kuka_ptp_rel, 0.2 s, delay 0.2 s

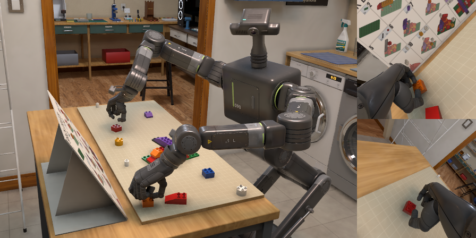R joints 130 44 -127 104 -100 95 -48, 518 -326 55, 0 0 -100, 21 -98 0, 14, tips 17 26 106, 17 68 107, 6 43 74, -10 40 66, -21 39 59. L joints 103 39 -97 69 89 -49 8, 690 220 27, 1 0 -100, -91 41 -1, 8, tips 17 -29 107, 18 -62 108, 6 -43 74, -10 -40 66, -21 -39 60. Torso joints 179. Base. Camera 1183 1043 642, -55 -76 -35, -82 57 4

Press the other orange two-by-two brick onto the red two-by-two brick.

L: PTP_REL {A1 1.54, A2 0.55, A3 0.07, A4 2.21, A5 -0.95, A6 -1.52, A7 2.69}
L: GRIP(0.0)
L: SET_thumb({thumb_x 0.5, thumb_y -1.9, thumb_z -0.7})
L: SET_index({index_x 0.0, index_y 1.0, index_z -0.3})
L: SET_middle({middle_x 0.1, middle_y -0.1, middle_z -1.9})
L: SET_ring({ring_x 0.0, ring_y 0.1, ring_z -1.8})
L: SET_little({little_x 0.5, little_y -0.5, little_z -1.3})
